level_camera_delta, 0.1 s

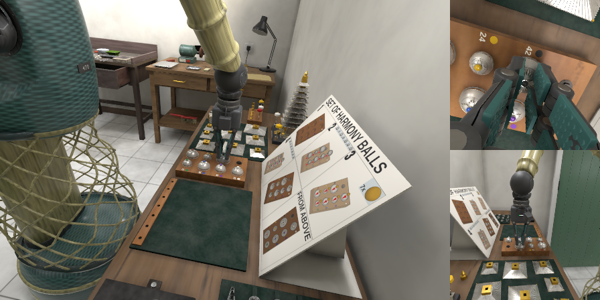R 28 365 600, 0 100 0, 99 0 -15, 13. Camera 429, 4 52 85, 100 -8 0

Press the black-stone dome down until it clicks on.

R500514500500500500499
